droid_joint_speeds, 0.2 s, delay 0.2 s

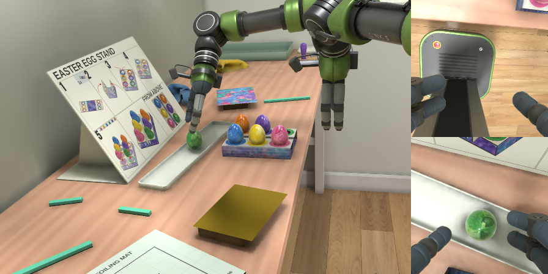R joints -1 11 72 43 -85 58, 562 -126 77, 29 11 -95, 36 -93 0, 55, tips 0 -37 145, 12 35 146, -12 35 146. L joints -50 -29 120 34 -55 130, 209 -26 143, 1 -14 -99, 2 -99 14, 65, tips 0 41 141, 12 -40 142, -12 -41 142. Torso joints 771. Base. Camera 141 859 462, 34 -86 -37, -94 -33 -9

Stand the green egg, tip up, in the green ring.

[0.00, 0.07, -0.28, 0.02, 0.15, -0.15, 0.73, 0.000, 0.051, 0.000, 0.000, -0.049, 0.000, 0.000, -0.051, 0.000, 0.00, 0.00, 0.00, 0.00, 0.00, 0.00, 0.49, 0.000, 0.000, 0.000, 0.000, 0.000, 0.000, 0.000, 0.000, 0.000, 0.000, 0.000, 0.000, 0.00]
